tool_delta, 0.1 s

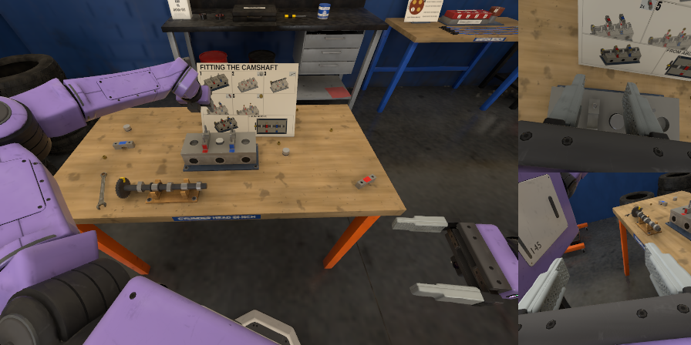R 247 339 115, -98 17 14, 14 -1 99, 94. L -197 405 647, 2 78 62, 100 1 -3, 48. Base. Head 22 50. Camera 618, 0 76 65, 100 0 0

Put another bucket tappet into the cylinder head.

R500501500 L518447545505504494504
